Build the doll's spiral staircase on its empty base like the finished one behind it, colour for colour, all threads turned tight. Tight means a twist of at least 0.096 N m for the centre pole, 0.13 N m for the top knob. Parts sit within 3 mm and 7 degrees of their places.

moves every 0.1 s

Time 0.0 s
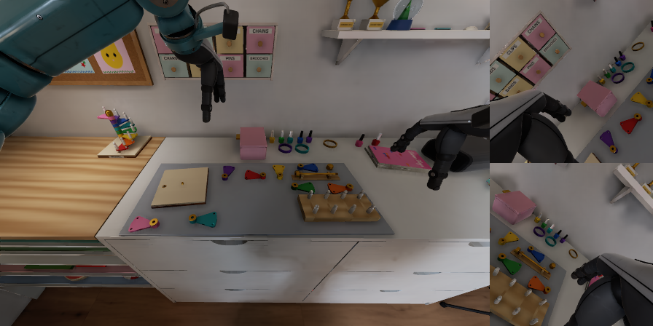C539 R588555314500600500514500599096t515488623i521606624m504606625e629543245 L482535342500600500486500401096t515512623i521394624m504394625e413516299 E508540

hold
R500497500 L500497499e501504502
R500489499e497498503 L500489499e506504504
R500481498e494494505 L500481499e509501504
R500475499e493489505 L500475499501500500500e511496503
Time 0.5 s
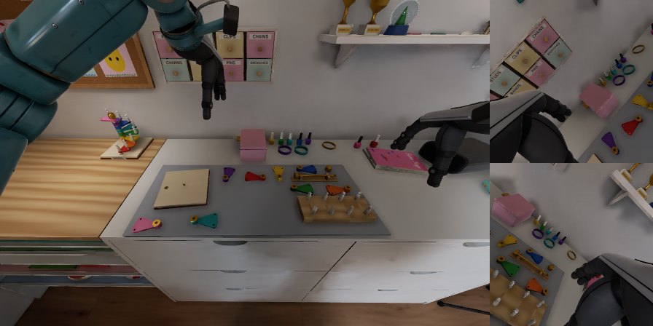C539 R588554315500600500514500599096t515488623i521606624m504606625e628547248 L482534344500600500486500401096t515512623i521394624m504394625e416522302 E508540

R500473500e493485505 L500473499e512493502
R500475500e493485504 L500476500e512493501
R500479501e494486503 L500480501e512493501
R500485501e495489501 L500485502499500500500e510496501
R500494501e496496500 Le510503501
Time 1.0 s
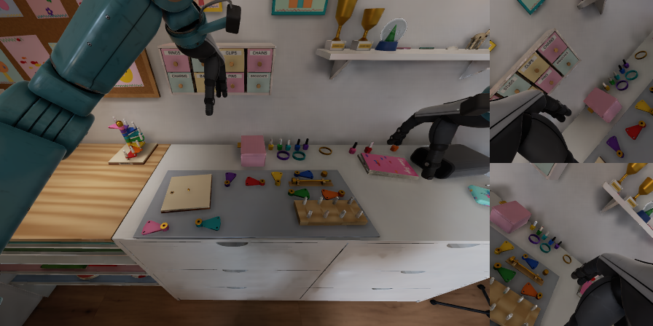C539 R589554320500600500514500599096t515488623i521606624m504606625e625551254 L483534348501600500486500401096t515512623i521394624m504394625e422530307 E508540

Re497501500
R500501501 L500501501
hold
hold
hold
B502505502
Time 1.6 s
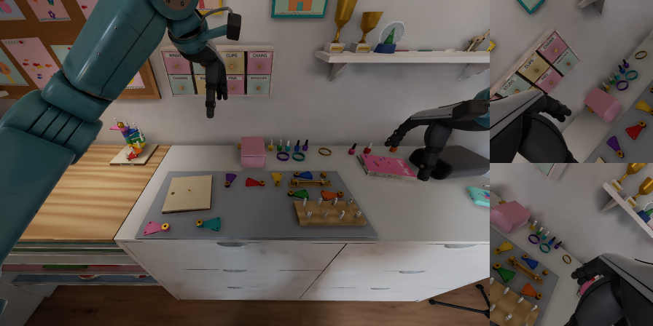C539 R589555320500600500514500599096t515488623i521606624m504606625e624552254 L483536349500600500486500401096t515512623i521394624m504394625e424532307 E508540

B506516506
B511529512
B516540516
B519548520
B521554522
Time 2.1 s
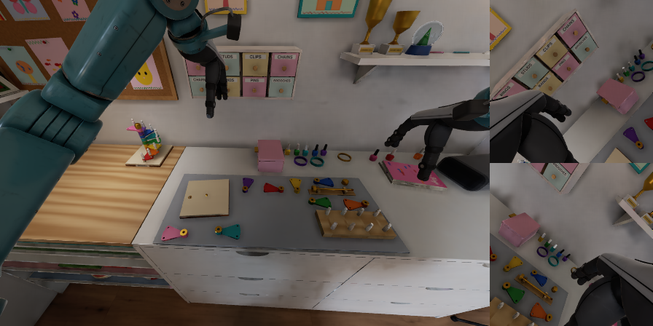C539 R589555320500600500514500599096t515488623i521606624m504606625e624552254 L483536349500600500486500401096t515512623i521394624m504394625e423532307 E508540

B521556522
L499500500 B520555522
B519550521
B517542517
B513532513
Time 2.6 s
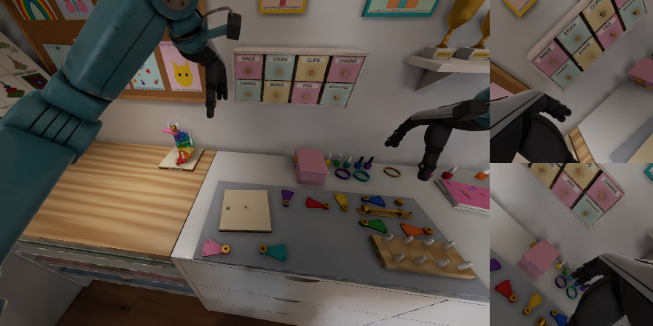C539 R589555320500600500514500599096t515488623i521606624m504606625e623552256 L483536349501600500486500401096t515512623i521394624m504394625e422532308 E508540

B508520508
B503508504
hold
hold
hold
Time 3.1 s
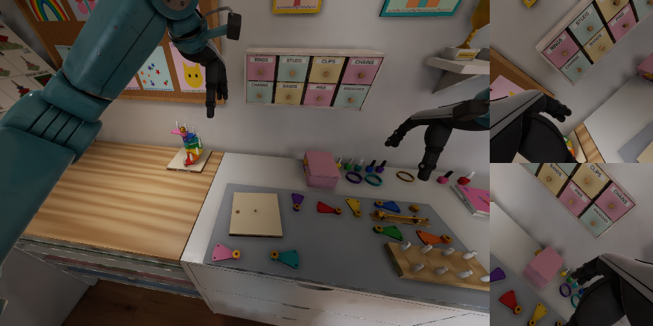C539 R589555320500600500514500599096t515488623i521606624m504606625e624552255 L483536349500600500486500401096t515512623i521394624m504394625e423532308 E508540

hold
hold
hold
hold
hold
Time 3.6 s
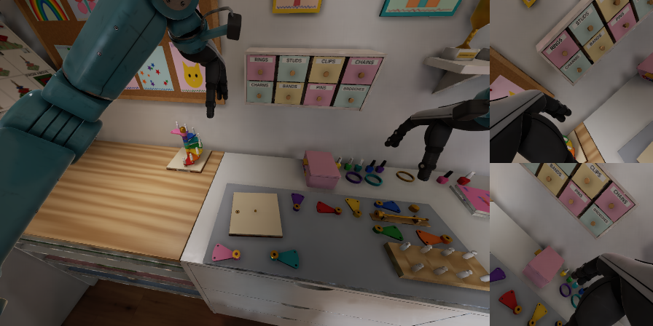C539 R589555320500600500514500599096t515488623i521606624m504606625e624552254 L483536349500600500486500401096t515512623i521394624m504394625e424532307 E508540

E498501
E481511
E455528
E431542
E426545
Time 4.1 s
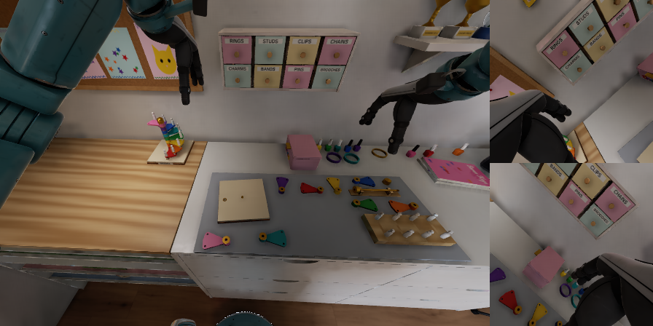C545 R573553334500600500498500600096t515488623i521606624m504606625e618550274 L464534346500600500501500400096t515512623i521394624m504394625e412530296 E499545

E444534
hold
hold
hold
hold
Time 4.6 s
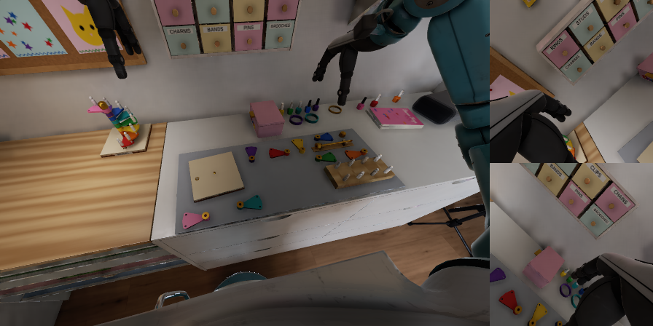C551 R551550348500600500479500598096t515488623i521606624m504606625e607547298 L442531338500600500521500402096t515512623i521394624m504394625e400527279 E488552

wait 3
Rm500497500
Ri498500500m500480498
Ri496500500m500453483
Ri495500500m502444459
Rm502460454
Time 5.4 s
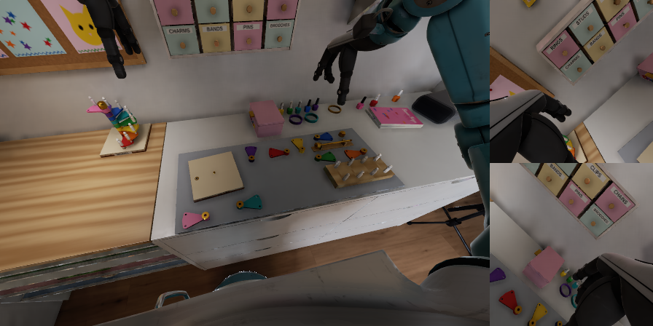C551 R551550348500600500479500598080t515488623i518606624m504560608e607547298 L442531338500600500521500402096t515512623i521394624m504394625e400527279 E488552

Ri498500500m502484467
hold
Rm500499495
Rt500501500i499499500
R505498503t500506501i499493501m500500499e504496497
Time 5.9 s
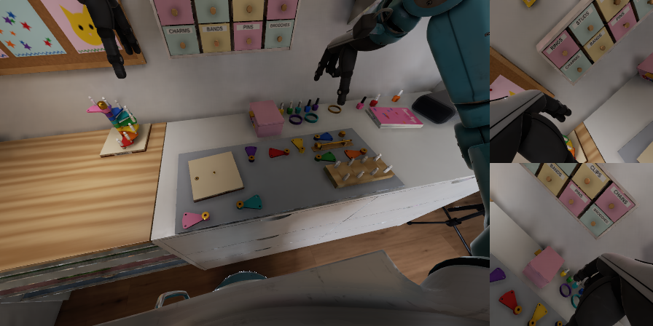C551 R551550348500600500479500598071t515488623i516605624m506543574e607547298 L442531338500600500521500402096t515512623i521394624m504394625e400527279 E488552

R513496506t500512501i500489501e511491492
R526496512t500514500i500486498e516491487
R539499519t500513496i500487492
R546505523t500512489i500487485
R549512524t500512484i501489485
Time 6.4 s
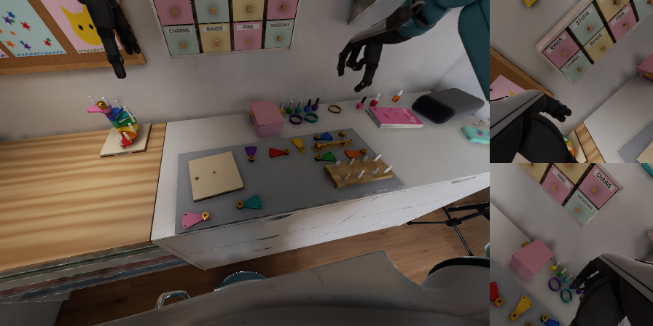C551 R569551357500600500479500598038t516509618i515581614m506544574e614544292 L442531338500600500521500402096t515512623i521394624m504394625e400527279 E488552

R548520524t500509486i501490490
R547526523t501511492i502490497
R544532521t501511497i501490500
R541536520t501510499i501490500
R536540518t501509500i500495500
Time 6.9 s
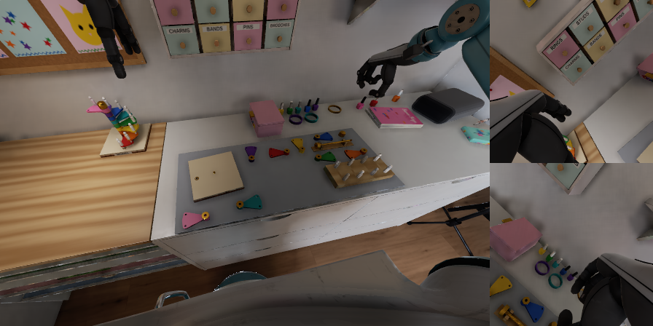C551 R592567369500600500479500598015t517525607i517566608m506544574e620547284 L442531338500600500521500402096t515512623i521394624m504394625e400527279 E488552

R533544517t501506500i501496500
R529548515t500499500i500499499
R526551513t500500498i502492497m500500498
R522552510t500498500i500499500m500500501
R518553509t500501499i500499500m500500501
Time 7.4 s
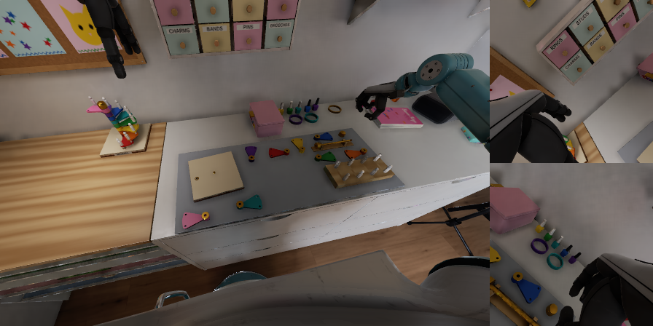C551 R607593376500600500479500598010t517528606i518561607m506543574e620553282 L442531338500600500521500402096t515512623i521394624m504394625e400527279 E488552

R514550507t501508498i501495498m500500499
R511546505t500503500i499502500m500501500
R507539504t500500501m500500501
R505533503t500498502i499504502m500500501
R503527501t500499501
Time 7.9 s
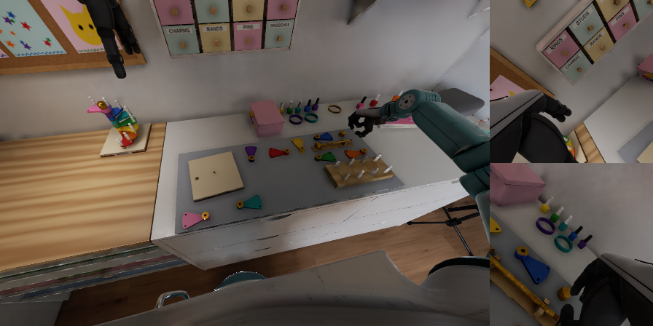C551 R611613378500600500479500598008t517531606i518563607m506544575e616562283 L442531338500600500521500402096t515512623i521394624m504394625e400527279 E488552

R501523501
R501516500
R500509500
R500503500
R500501500
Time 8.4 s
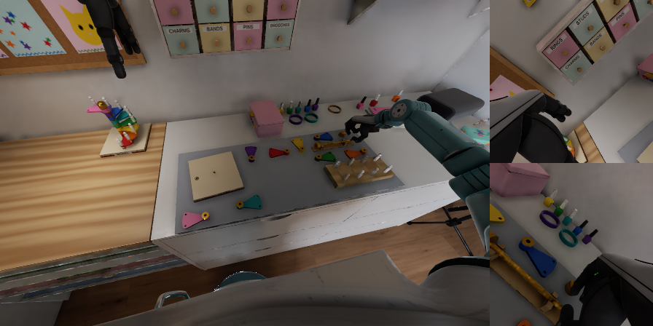C551 R611621378500600500479500598008t517531607i518563608m506544574e614565284 L442531338500600500521500402096t515512623i521394624m504394625e400527279 E488552

hold
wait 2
R500504501
R500509501
R500514501
R500515501
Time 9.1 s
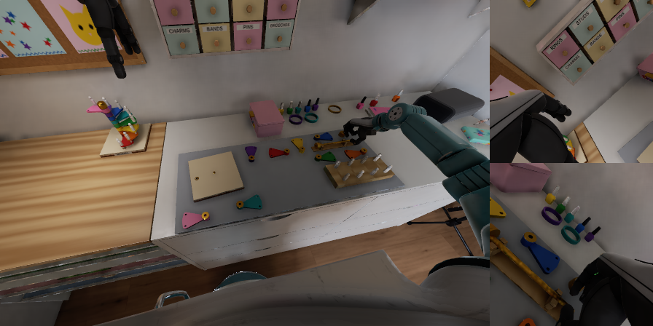C551 R612625378500600500479500598008t517531607i518563608m506544574e613566285 L442531338500600500521500402096t515512623i521394624m504394625e400527279 E488552

R501513500
R500509500
hold
R500501500500501500500
hold
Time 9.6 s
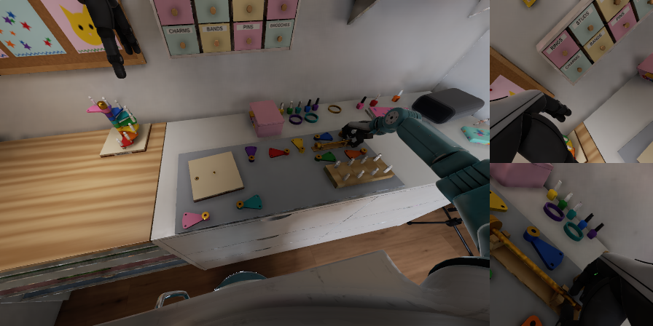C551 R612628378500600500480500598008t517531607i518563608m506544574e611568285 L442531338500600500521500402096t515512623i521394624m504394625e400527279 E488552

hold
Rt500503500i500497500
Rt500505500i500495500
Ri500495500
Ri501495500
Ri501495500
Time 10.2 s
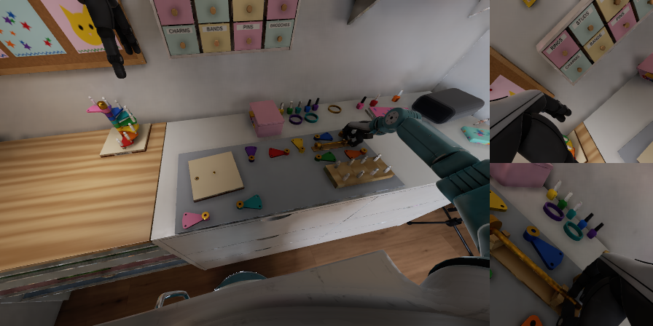C551 R612628378500600500480500598000t518535607i518558608m506544574e611568285 L442531338500600500521500402096t515512623i521394624m504394625e400527279 E488552

Rt500501500i501495500
Rt500502500i500499500
Rt500500498i500498498
Rt501503497i501496497m500500497
Rt501505496i501493496
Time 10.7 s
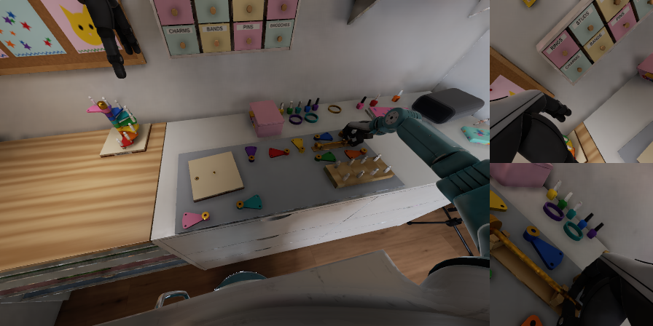C551 R612628378500600500480500598000t518536606i519555607m506544573e611568285 L442531338500600500521500402096t515512623i521394624m504394625e400527279 E488552

Ri501494497m500500497
Rt501506497i501494497m500500497
Rm500500497
Rt500506498i501494497m500500497
Rm500500497
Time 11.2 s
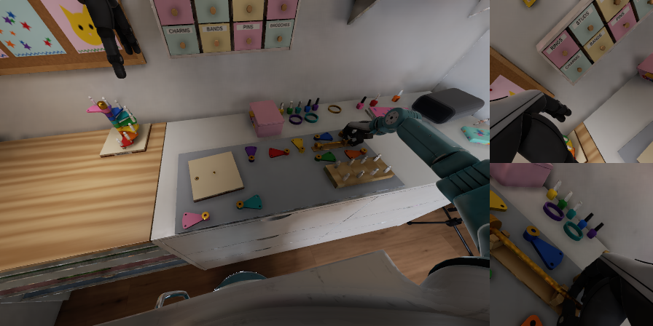C551 R612628378500600500480500598000t518536605i519554607m506544568e611568285 L442531338500600500521500402096t515512623i521394624m504394625e400527279 E488552

R500499500
R499496500m500500497
R498492500
R496486499m500500497
R494479498
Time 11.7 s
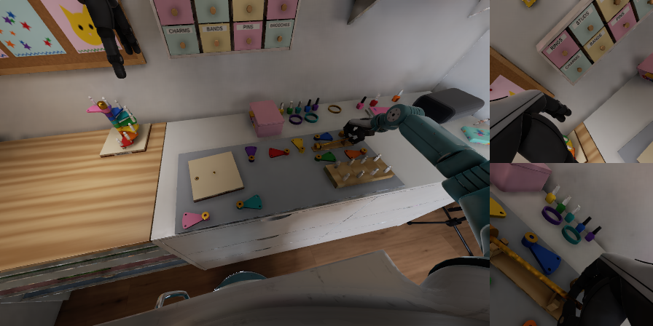C551 R610624378500600500480500598000t517537605i519554607m506544564e613567285 L442531338500600500521500402096t515512623i521394624m504394625e400527279 E488552

R491473498
R488469498m500501499
R483467497
R478467495
R473469494
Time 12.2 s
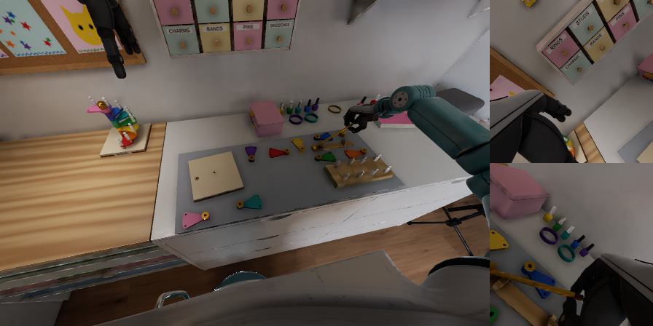C551 R603609377500600500480500598000t518539605i519551606m506545563e617561282 L442531338500600500521500402096t515512623i521394624m504394625e400527279 E488552

R470471494t501505498i501495498
R466476493
R464480492
R462485492t501505498i501495498e497497506
R460489492
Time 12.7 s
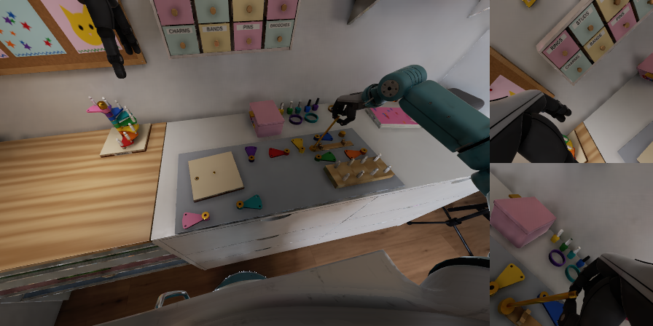C551 R585597373500600500480500598000t518539605i520550606m506545563e618559283 L442531338500600500521500402096t515512623i521394624m504394625e400527279 E488552

R459492491t501506498
R459493491i500494497
R464486492t501507497i500495497
R477486494
hold
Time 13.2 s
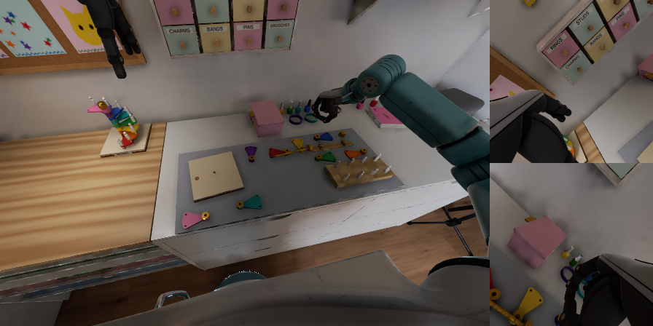C551 R566591368500600500480500598000t518540605i522549607m506545563e613560288 L442531338500600500521500402096t515512623i521394624m504394625e400527279 E488552

hold
Rt500502499i497499500m500501498
R500500500t500500499i497501500m500500501
Ri498501500m500499503
Rt500500499m500499504
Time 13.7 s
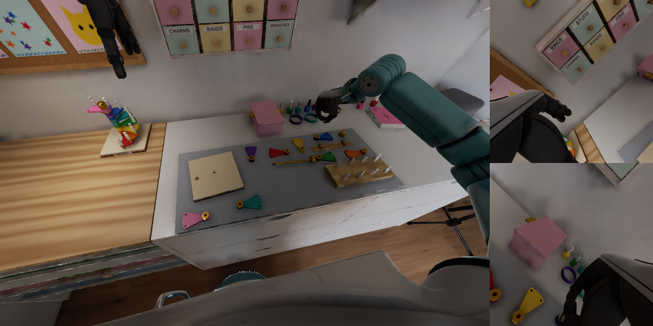C551 R566591368500600500480500598000t517539605i520551607m506544564e613560288 L442531338500600500521500402096t515512623i521394624m504394625e400527279 E488552

Rm500499504
Rt500501500
Rm500500502
Ri500499500
hold
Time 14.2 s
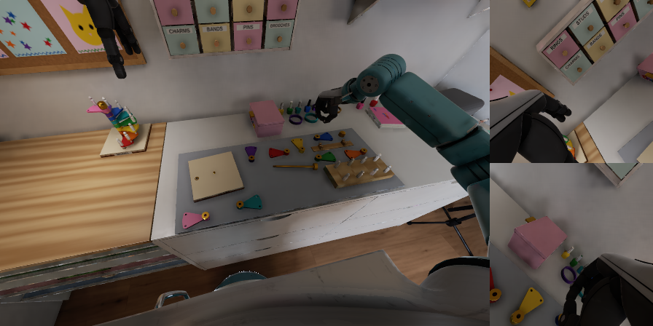C551 R566591368500600500480500598000t517539606i520551607m506544568e613560288 L442531338500600500521500402096t515512623i521394624m504394625e400527279 E488552

Ri500498499
Ri500498499
Rt500502499
Rt501502499
hold
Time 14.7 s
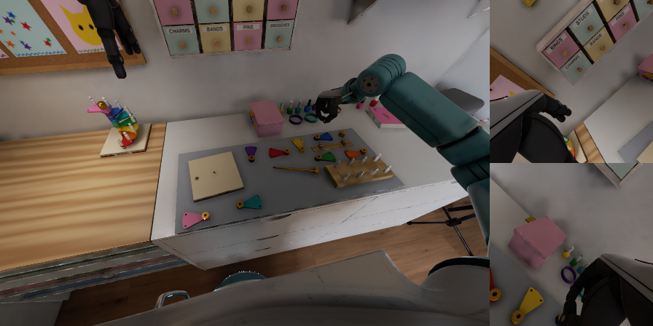C551 R566591368500600500480500598000t517539606i520551607m506544568e613560288 L442531338500600500521500402096t515512623i521394624m504394625e400527279 E488552

hold
hold
hold
hold
R493498495500501500500t500502500i500499500m500500501
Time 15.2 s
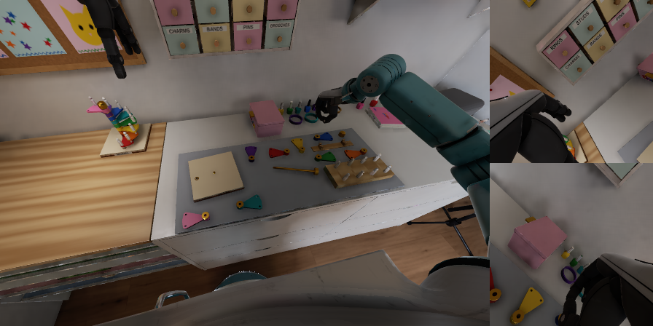C551 R566591368500600500480500598000t517539606i520551607m506544568e613560288 L442531338500600500521500402096t515512623i521394624m504394625e400527279 E488552

R484497488500502500500t500498500i499504500m500500502
R472500479500505500500t500493501i498510500m500500505
R463505472500508500500t500491502i498512500m500500505
R458515469500511500500m500499504
R459526469500513500500t500497500m500500502
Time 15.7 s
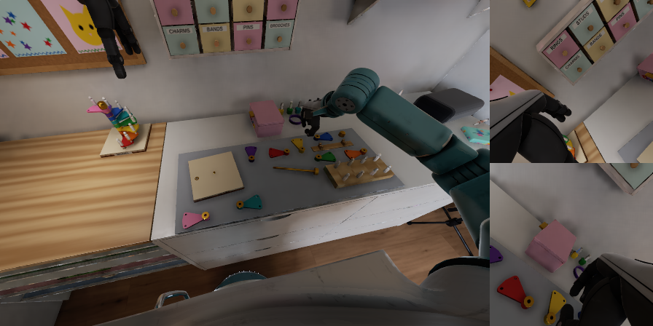C551 R548594355500600501494499600007t517531608i518563608m506543574e609565289 L442531338500600500521500402096t515512623i521394624m504394625e400527279 E488552

R463535472500514500500
R468540477499514500500
R476540483499511500500
R483539487500508500500
R490535491500505500500
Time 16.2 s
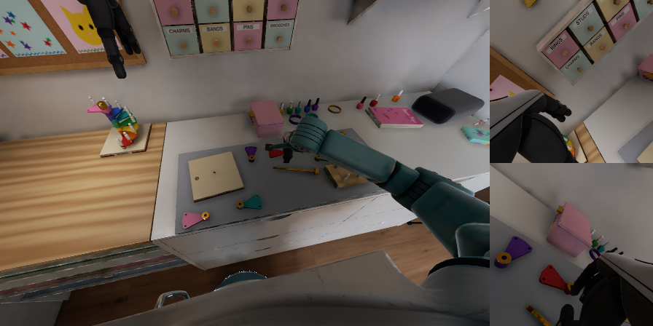C551 R535615345500600500514500599008t517531607i518564608m506544574e598579290 L442531338500600500521500402096t515512623i521394624m504394625e400527279 E488552

R494530495500503500500e495510494
R497523498
R498518499
R499512500
R500505500
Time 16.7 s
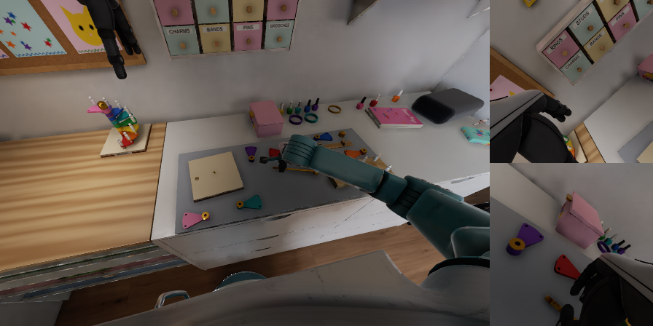C551 R534625344500600500516500599008t517531607i518564608m506544574e596584287 L442531338500600500521500402096t515512623i521394624m504394625e400527279 E488552

hold
R500500500
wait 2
R501505500
R501510500
R501515500
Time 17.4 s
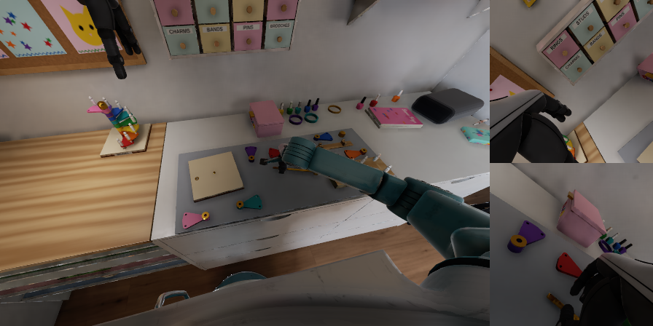C551 R534627344500600500516500599008t517531607i518564608m506544574e596584286 L442531338500600500521500402096t515512623i521394624m504394625e400527279 E488552

R501516500
R500513500
R500509500
R500504500
R500503500
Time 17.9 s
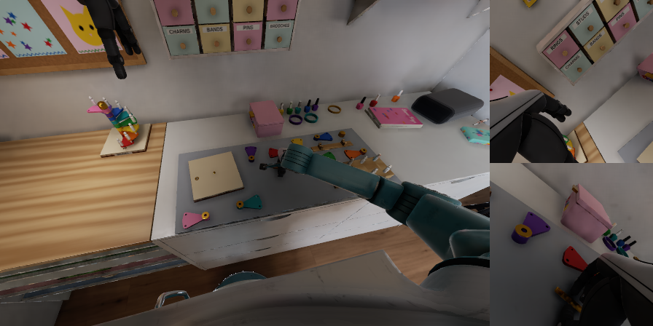C551 R534633344500600500516500599008t517531606i518563607m506544574e596586285 L442531338500600500521500402096t515512623i521394624m504394625e400527279 E488552

Rt500499500
Ri500500501
Rt500503500i500498501
Rt500505500i500496501
R499504499499501500500
Ri500495500
hold
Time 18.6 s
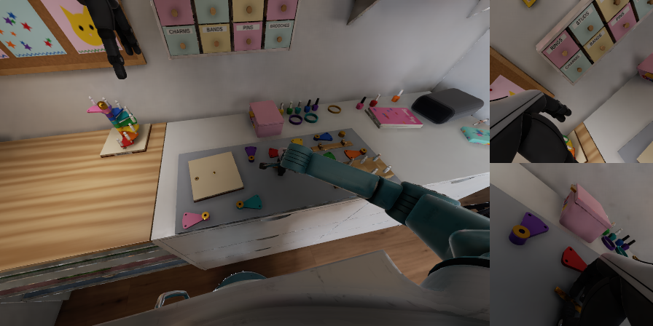C551 R534632345500600501517499599002t517535606i518561608m506544574e595586285 L442531338500600500521500402096t515512623i521394624m504394625e400527279 E488552

R499505498499499500500t500501500i500495500
R499505497t500502500
Ri500496500
Rt500502500i500495500
Rt500502500
Rt500503500
Rt500498500i500499500
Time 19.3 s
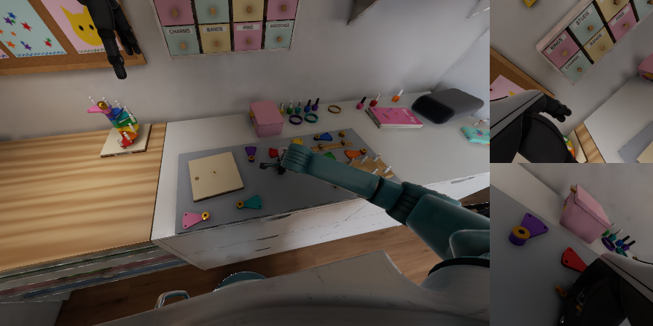C551 R534632345499600501517499599000t517537606i518558608m506544574e595586285 L442531338500600500521500402096t515512623i521394624m504394625e400527279 E488552

Rt501500499i501497499m500500499
Rt501503497i501495497m500500497
Rt501506497i501492497
Rm500500497
Ri501494498m500500497
Rm500500497
R499502497m500500497
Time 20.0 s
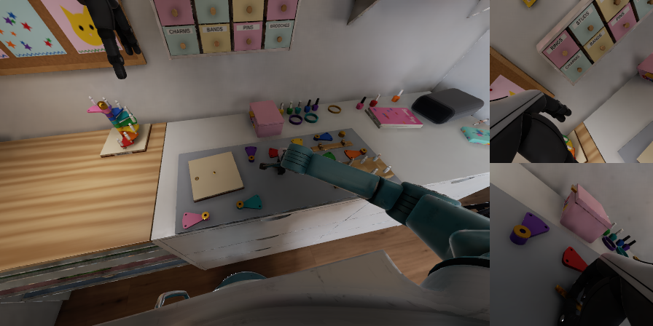C551 R534633345499600501516499599000t518539605i519556606m507544570e595586285 L442531338500600500521500402096t515512623i521394624m504394625e400527279 E488552

R500499498m500500497
R501494498m500500497
R502488499
R502485500t500505497i501494497m500500497
R503484501
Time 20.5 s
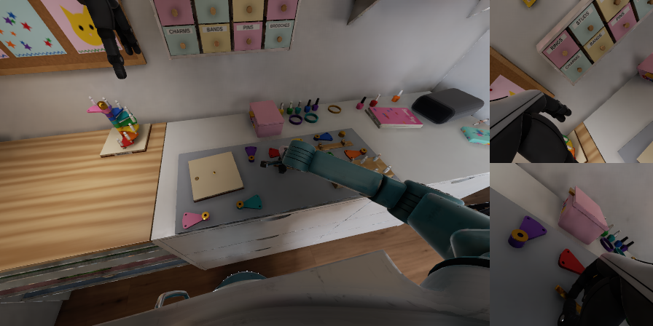C551 R534629344500600500516500599000t518539605i519556607m507544565e596585285 L442531338500600500521500402096t515512623i521394624m504394625e400527279 E488552

R504482500
R506480499i501494497m500501499e507490505
R508477498
R511475498
R513475498
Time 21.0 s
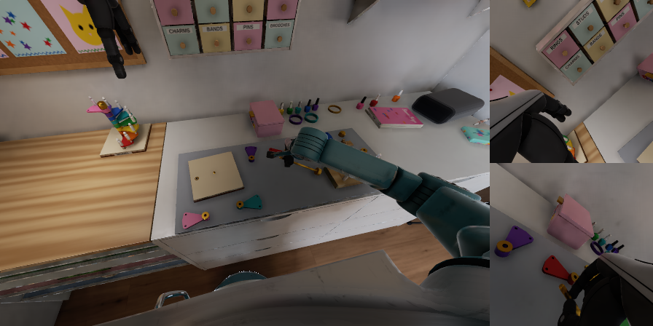C551 R538617343499600500516500599000t518538605i519556607m507545563e600580287 L442531338500600500521500402096t515512623i521394624m504394625e400527279 E488552

R516476498
R518477497
R520479497
R521481496
R523483496
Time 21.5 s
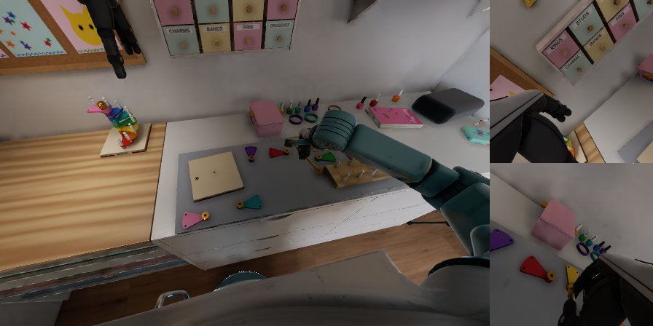C551 R547606342500600500516500599000t517538605i519556608m507545563e609572285 L442531338500600500521500402096t515512623i521394624m504394625e400527279 E488552

R524485496
R525487496
R526490496t501504499i501496499
R526493496
R523495496
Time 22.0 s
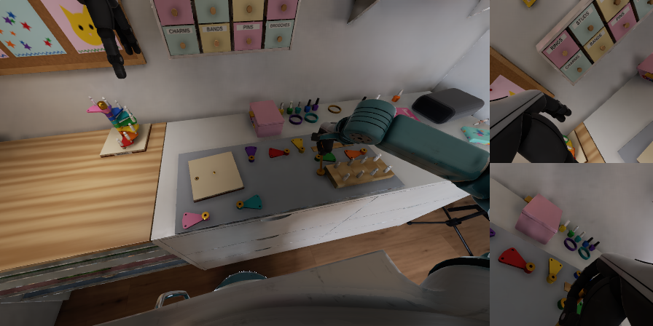C551 R561599340500600500516500599000t518541605i520552606m507545563e620562277 L442531338500600500521500402096t515512623i521394624m504394625e400527279 E488552

R520497497t501505498i501495498
R518498497
R514499498t500506498
Rt500503499i499497499m500501498
Rm500500499
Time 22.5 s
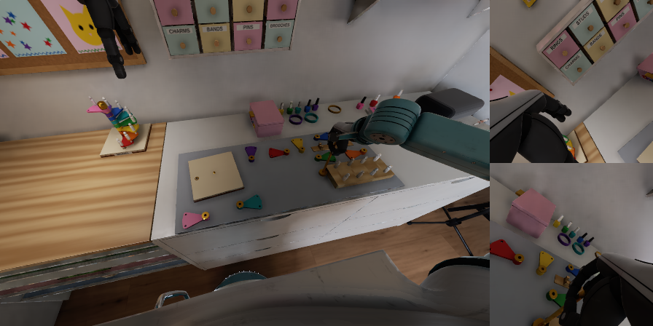C551 R569598338499600500516500599000t518541605i520552607m507545563e626553271 L442531338500600500521500402096t515512623i521394624m504394625e400527279 E488552

R500500500500500500500t501506497i500495497m500499500
Rt501504498i501497498m500500502
R501499500t501497501i500504499m500499505
R500499500t500491502i498511500m500500506
R500499500t499488501i498512500m500499506
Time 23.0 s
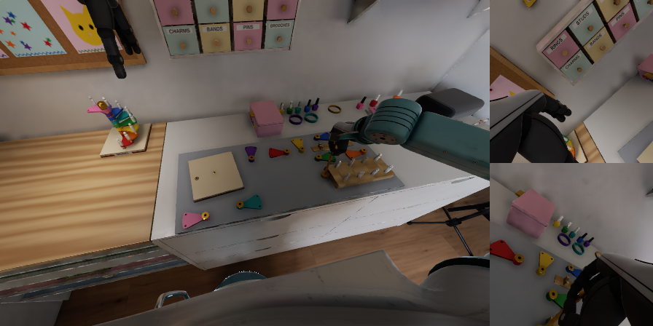C551 R569598338499600500516500599000t518538606i519556607m506544566e626553271 L442531338500600500521500402096t515512623i521394624m504394625e400527279 E488552

Rt499491501i498510501m500500505
Rt500496500m500500506
R500498500i499501500m500500505
R500497500i500499500
R500494500
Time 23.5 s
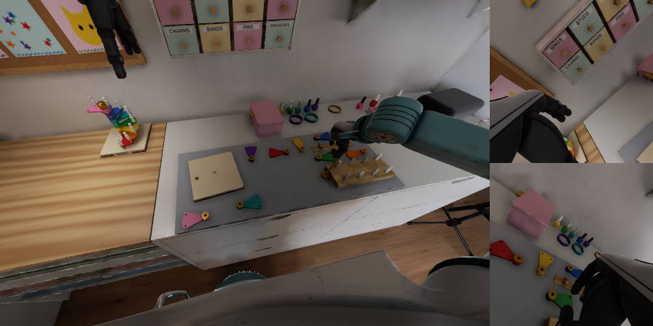C551 R569597338499600500516500599010t518530607i517565608m506544574e626553271 L442531338500600500521500402096t515512623i521394624m504394625e400527279 E488552

R500490500
R500486500
R500484500
R500484500
R500485500
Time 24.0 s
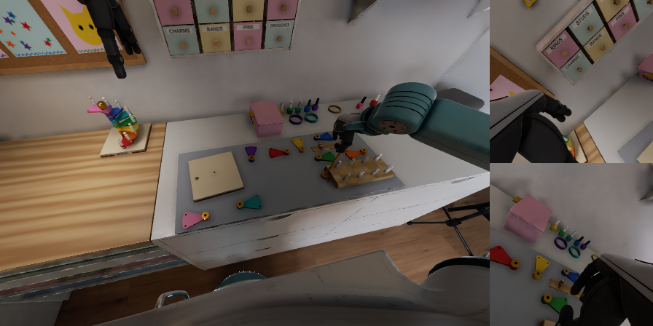C551 R569591338499600500516500599010t518530607i518565608m506544575e626551272 L442531338500600500521500402096t515512623i521394624m504394625e400527279 E488552

R500488500
R500493500
R500497500
R500499500
hold
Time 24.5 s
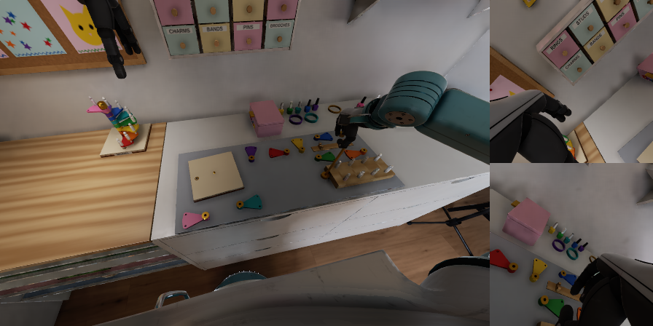C551 R569586338499600500516500599010t518530607i518565608m506544575e626551273 L442531338500600500521500402096t515512623i521394624m504394625e400527279 E488552

hold
hold
hold
hold
R501497500501496500500i500499500
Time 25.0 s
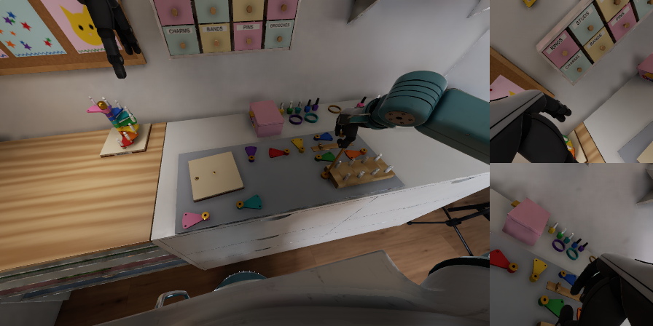C551 R569586338499600500516500599010t518530607i518565608m506544575e626551273 L442531338500600500521500402096t515512623i521394624m504394625e400527279 E488552

R502493500503492500500
R505492499504487499500
R508494498505484499500
R507501499504488500500
R504507500502494500500
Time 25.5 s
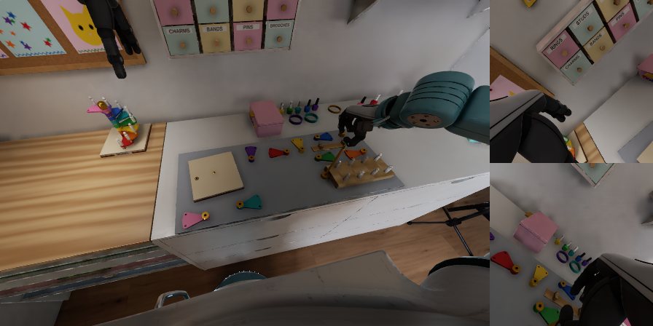C551 R572584338500600506496494600009t518530607i518564608m506544575e631536264 L442531338500600500521500402096t515512623i521394624m504394625e400527279 E488552

R502508501
R501505500
hold
hold
hold
